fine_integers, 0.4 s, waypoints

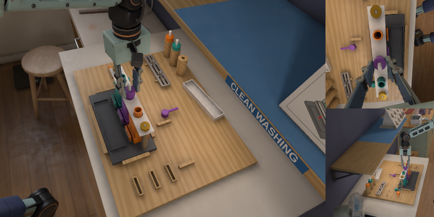R 536 -19 171, 0 0 -100, -99 14 0, 32. Base. Camera 250 -398 671, 48 41 -78, 72 -69 8
53643,-1898,17082,20537,-23728,18,3231,0,0,0

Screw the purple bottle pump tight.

53596,-1875,17266,10985,-29341,17,2487,-2,3,1
